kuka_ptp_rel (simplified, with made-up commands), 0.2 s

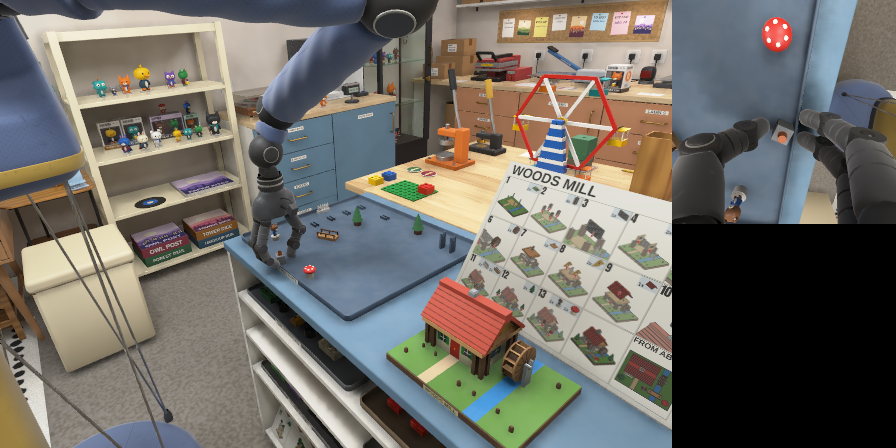R joints 84 50 -122 126 -62 -25 -12, 502 -276 34, 0 -1 -100, -99 10 0, 34, tips 0 -29 176, 15 28 178, -15 28 178. Torso joints 850. Camera -47 -1036 544, 63 64 -43, 69 -72 -7

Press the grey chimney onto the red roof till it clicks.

GRIP(11.8)
SET_thumb({thumb_x 0.0, thumb_y 8.0, thumb_z 0.0})
SET_index({index_x 0.0, index_y -7.0, index_z 0.0})
SET_middle({middle_x 0.0, middle_y -8.0, middle_z 0.0})
